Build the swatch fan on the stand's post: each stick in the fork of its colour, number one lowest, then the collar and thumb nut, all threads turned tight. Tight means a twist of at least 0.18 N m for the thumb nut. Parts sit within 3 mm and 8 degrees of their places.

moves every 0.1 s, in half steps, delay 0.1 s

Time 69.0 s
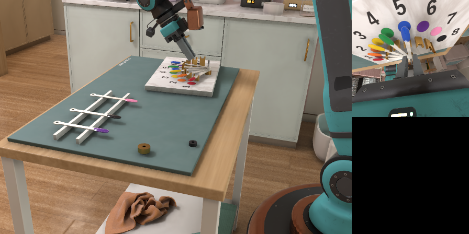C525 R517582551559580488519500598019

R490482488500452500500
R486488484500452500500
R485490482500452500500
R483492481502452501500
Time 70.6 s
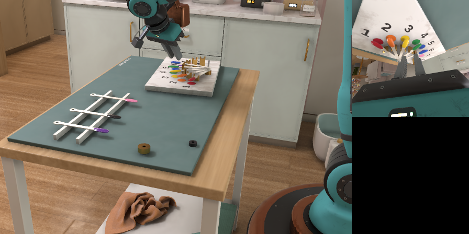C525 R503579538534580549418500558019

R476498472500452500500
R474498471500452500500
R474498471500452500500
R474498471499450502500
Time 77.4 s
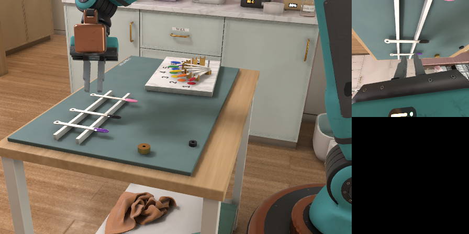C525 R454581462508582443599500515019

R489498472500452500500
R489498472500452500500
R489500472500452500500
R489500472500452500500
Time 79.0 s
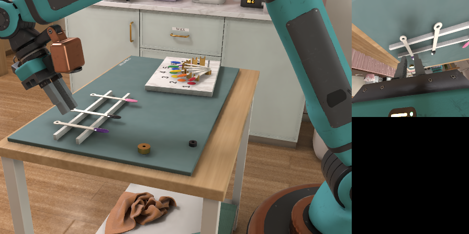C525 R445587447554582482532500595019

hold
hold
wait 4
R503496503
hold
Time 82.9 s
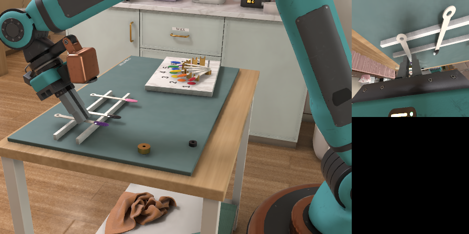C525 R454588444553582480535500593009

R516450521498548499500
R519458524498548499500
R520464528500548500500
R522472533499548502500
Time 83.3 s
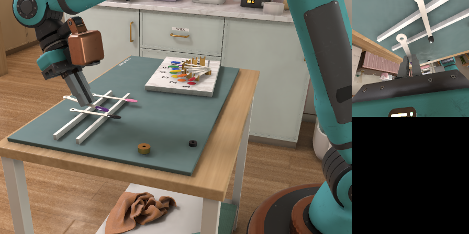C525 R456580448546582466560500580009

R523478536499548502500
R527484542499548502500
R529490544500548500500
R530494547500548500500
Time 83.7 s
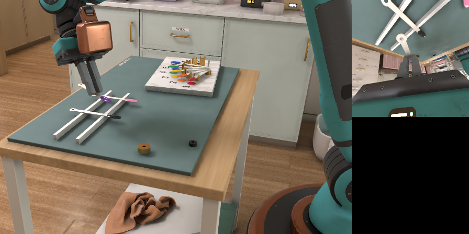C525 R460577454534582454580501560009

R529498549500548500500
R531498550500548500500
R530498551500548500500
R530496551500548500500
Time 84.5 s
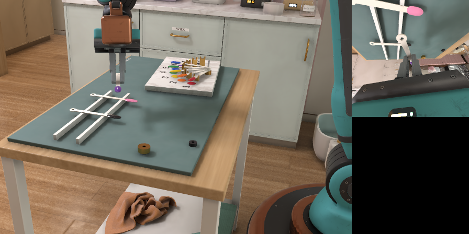C525 R470577471504581442600500506009

R530498551502546501500
R530498551502548501500
R530498553502548501500
R529498555500548500500
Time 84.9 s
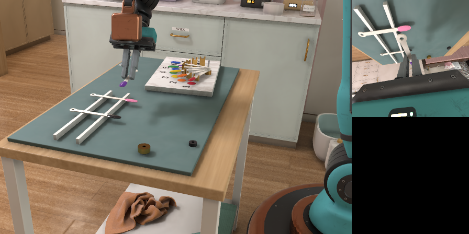C525 R475577480487582444598500478009

R529498555500548500500
R529498555500548500500
R531498554502548501500
R531496554502548501500
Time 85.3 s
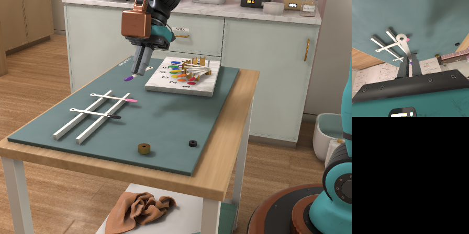C525 R480577490472581449587500451009

R531498556502548501500
R531498556500548500500
R531498556500548500500
R533498557500548500500
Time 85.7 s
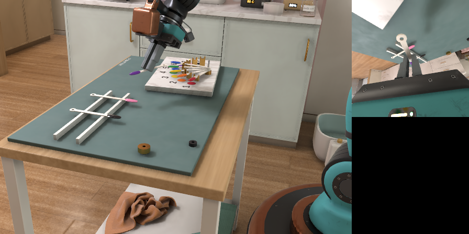C525 R484577498460581458572500431009

R533498557502548501500
R532498558502548501500
R532498558502548501500
R532498558500548500500
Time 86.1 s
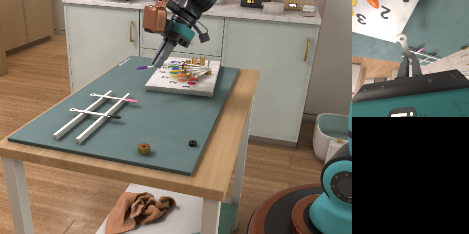C525 R490577508449581471550500413009

R535498557500548500500
R535498557500548500500
R535498557502548501500
R535498557502548501500
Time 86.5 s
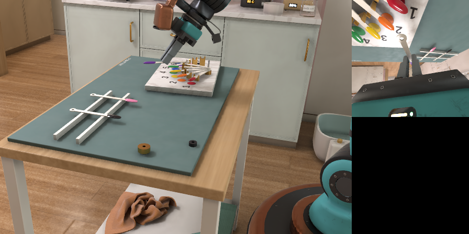C525 R496577519443581488520499402009

R536498558502548501500
R536496560501548498500
R536496560501548498500
R536498558500548500500
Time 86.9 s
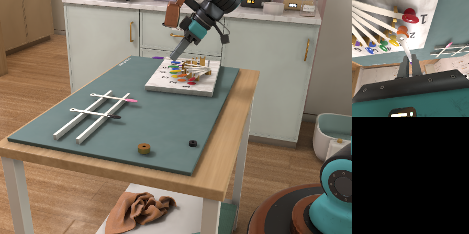C525 R502577530442581504492499400009

R538498559502548501500
R538500559502548501500
R538500559501548498500
R539504557500548500500
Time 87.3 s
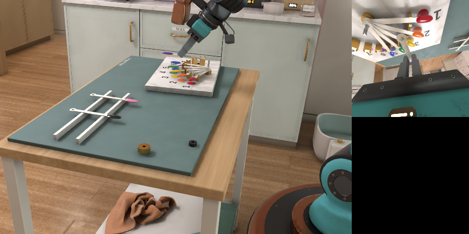C525 R509577540445581521464499407009

R539506557500548500500
R535512549502542501500
R528514540503534499500
R519512524
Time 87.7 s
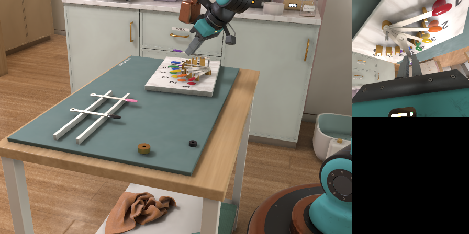C525 R515579549452581534440499420009

hold
R504500501500502500500
hold
hold
hold
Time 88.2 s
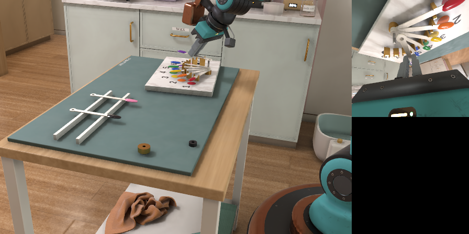C525 R517580551455581537436499423009

hold
hold
hold
hold
hold
R501498496
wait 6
R500498523
R501500543
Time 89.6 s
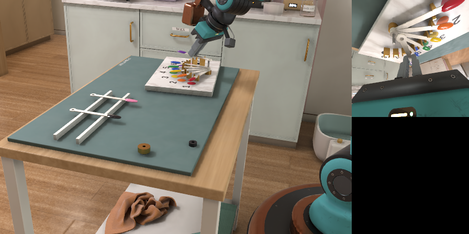C525 R517580551455581537436499423009

R501504545
R501506526
R502510505
R503514499
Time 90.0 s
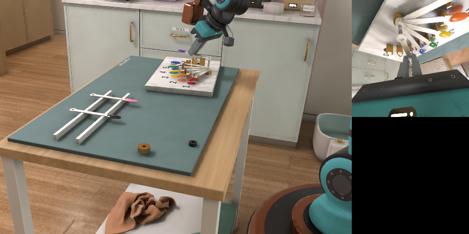C525 R517581558455581537436499423009

R501522496
R501528498
R501528498
R503522499
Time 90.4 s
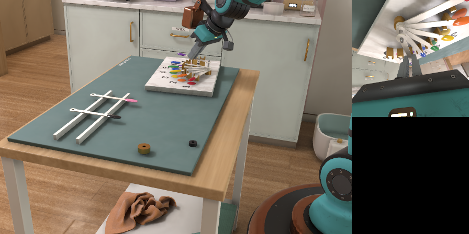C525 R517585557455581537436499423009

R501512498
hold
R501500498
hold
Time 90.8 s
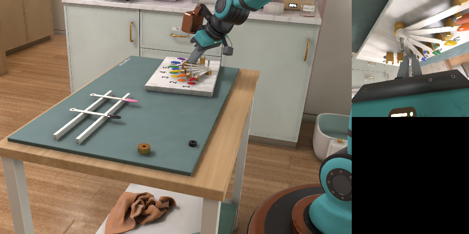C525 R517588557455581537436499423009

hold
R503498499500500500504
hold
hold
hold
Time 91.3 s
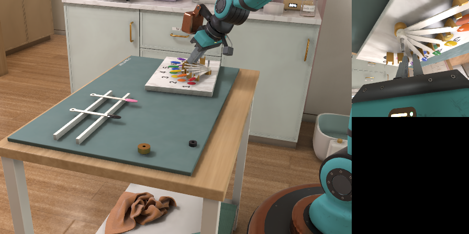C525 R517588557455581537436499423013

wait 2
R499472497
R495450492500496500506
R476442461500490500500
R454456426499484497500
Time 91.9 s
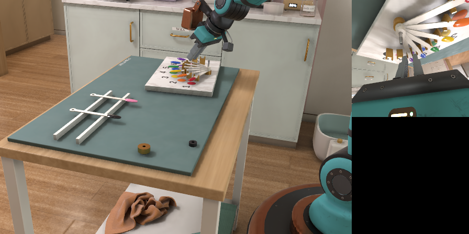C525 R516582556454581536437499422019

R435476398499482497500
R428492387499482497500
R427500384498482499500
R426502382498480499500
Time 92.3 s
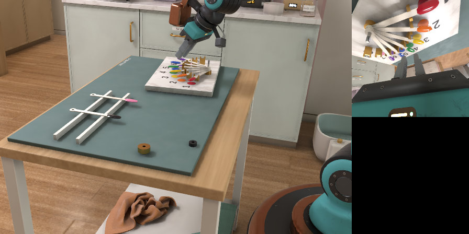C525 R504580538452582531445500416019

R426502382498480499500
R427502380499480497500
R426502382498482499500
R426502382498482499500
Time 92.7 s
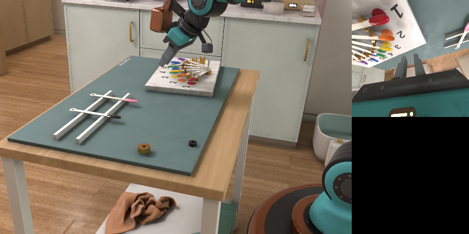C525 R491580519450583525455501411019

R424502381498482499500
R426504382498480499500
R427512384498480499500
R431522390498482499500
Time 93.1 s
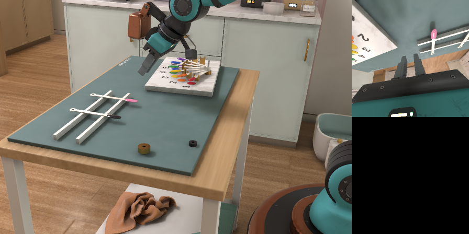C525 R478581499449584520465501406019

R442534407498484499500
R458538429498488499500
R476530460
hold
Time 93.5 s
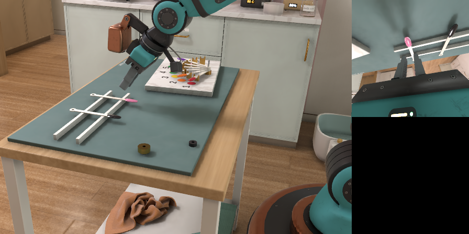C525 R469587486448584516472501404019

hold
hold
hold
hold
hold
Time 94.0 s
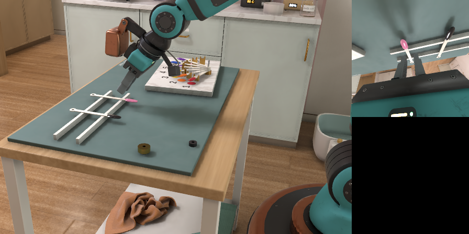C525 R469588486448584515472500404019

R501498503
hold
hold
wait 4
R490504505
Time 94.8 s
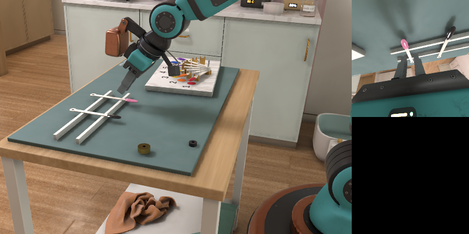C525 R469588486448584515472500404019

R474510512
R461520520
R456526522
R469528516
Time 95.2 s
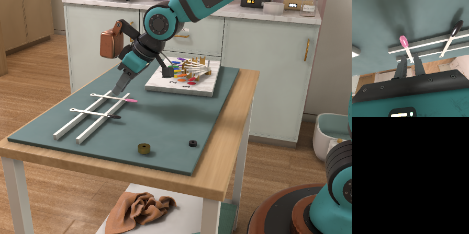C525 R463591489448584515472500404019

R482528508
hold
hold
R503500499
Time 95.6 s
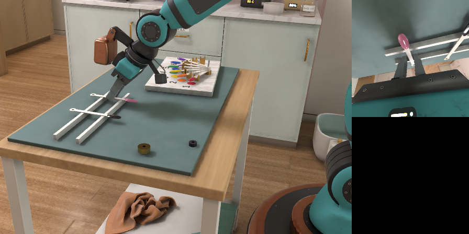C525 R461595490448584515472500404019

R503498499500500500495
hold
R502498501500500500496
hold
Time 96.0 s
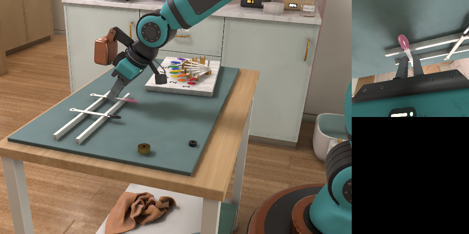C525 R461595490448584515472500404010

R502498501500500500497
hold
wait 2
R502476501500494500500
R504456501500488500500
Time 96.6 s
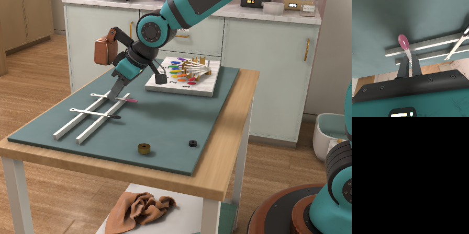C525 R461595490448584515472500404009

R508440507500476500500
R512440509500466500500
R516446514497458501500
R519450518497454501500
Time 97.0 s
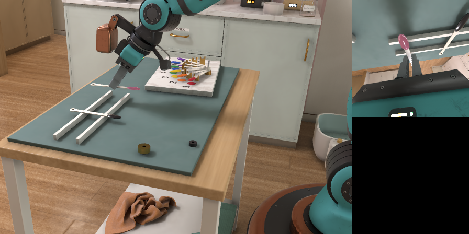C525 R462586491447584507487500401009

R522454521497452501500
R525462524500452500500
R530472528500452500500
R533478533500452500500
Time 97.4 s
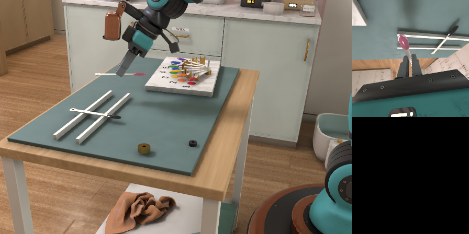C525 R467578495447584490518499402009

R538484537498452499500
R541490540498452499500
R542494543498452499500
R543496545498452499500
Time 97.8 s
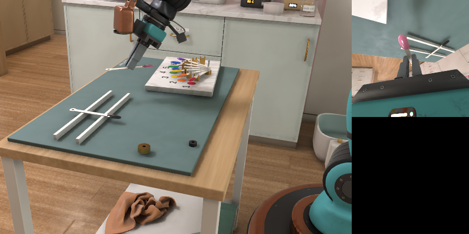C525 R473576502452584474545498411009

R543500545499452497500
R545500546499454497500
R546498544501454498500
R546498544500454500500
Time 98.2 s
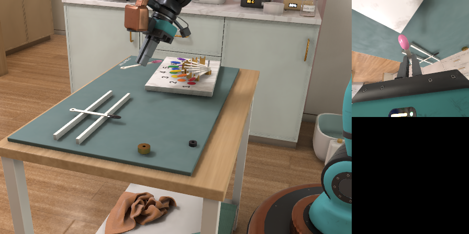C525 R481577510462584462568497427009

R545498546500452500500
R545498546498452499500
R547498547499452497500
R547498547499454497500
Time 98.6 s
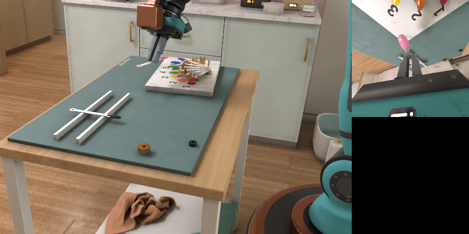C525 R489577518474584452586497449009

R547498547501454498500
R547498547501452498500
R547498547501452498500
R546500549501452496500
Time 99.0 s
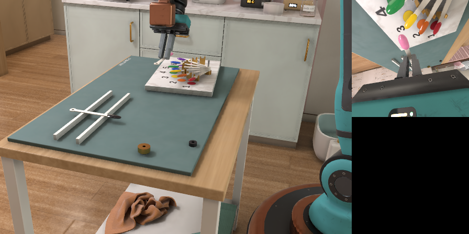C525 R497576526489584447597497475009

R546498549501452496500
R546498549501452496500
R548498549501452498500
R547498551501454498500
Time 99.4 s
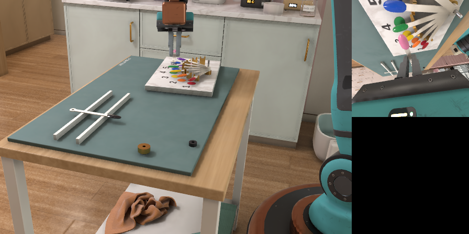C525 R505576535505584446600496503009

R547500551501454498500
R545500551501452498500
R545504551501452498500
R545508552501454498500
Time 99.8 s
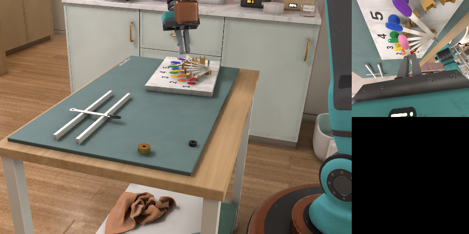C525 R513577544520584449595496530009

R541512547501460498500
R532514535501468498500
R520510520503480499500
hold
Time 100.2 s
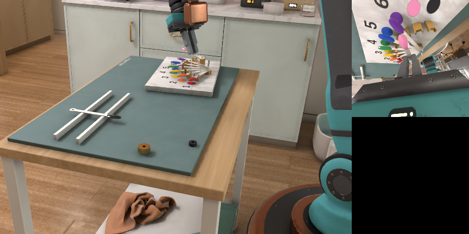C525 R519579551530583454587495549009

hold
hold
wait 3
R499496496
hold
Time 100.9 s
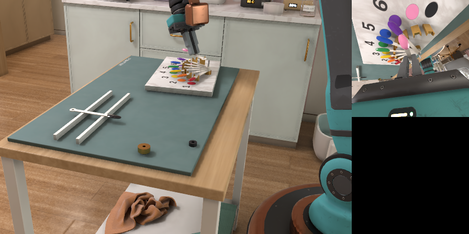C525 R519580551531584455587494550009

hold
hold
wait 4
R510500512
R518502526
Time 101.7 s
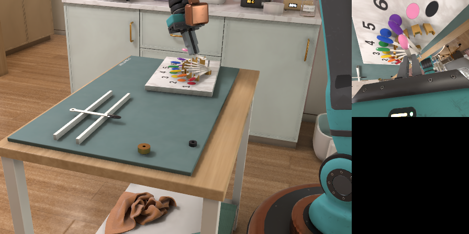C525 R519580551531584455587494550009

R525502537
R525502537
R520504526
R510508512
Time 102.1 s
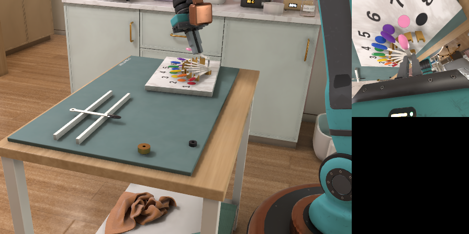C525 R523580557531584455587495550009

R504512501
R501514498
R501520498
R501524498
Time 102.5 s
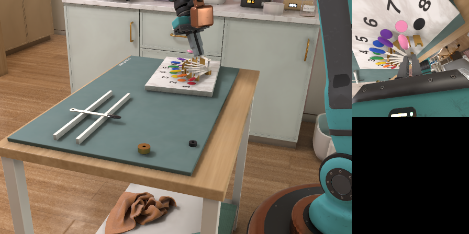C525 R523583558531584455587494550009

R501524498
R501518498
R503510499
hold
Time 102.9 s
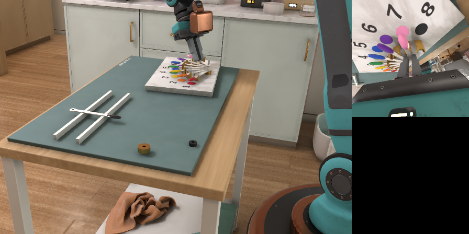C525 R523587558531584455587494550009

hold
R501500498500500500504
hold
hold
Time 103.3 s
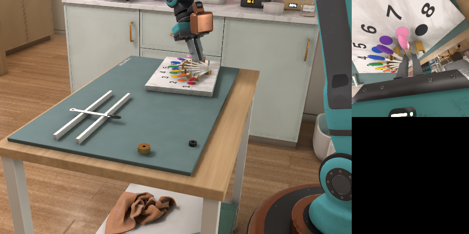C525 R523587558531584455587494550013

hold
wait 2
R501476496502504501500
R498456493502510501506
R490446480499524502500
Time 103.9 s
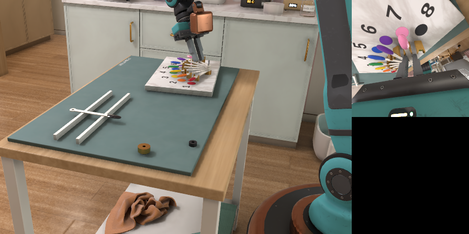C525 R523586558531584455587494549015

R481454463497536501500
R469472446497544501500
R463484433499546502500
R457492425499546502500
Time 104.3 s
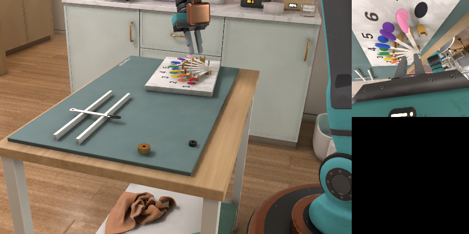C525 R518579550519584449596495527019

R456498422497548501500
R455498420497548501500
R455500420497548501500
R454498422499548502500
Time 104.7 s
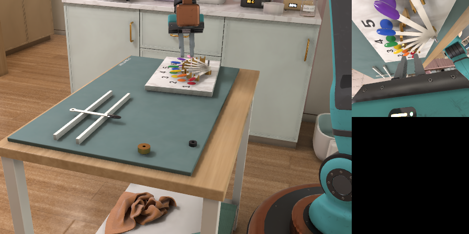C525 R511579538504583445600495499019

R454498422499548504500
R454500422499548504500
R454500422499548504500
R453500423499548504500
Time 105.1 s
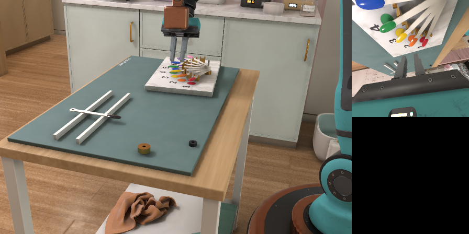C525 R503579526489583445597496475019

R455500424499548504500
R455498424499548504500
R455500424499548502500
R455500424499548502500
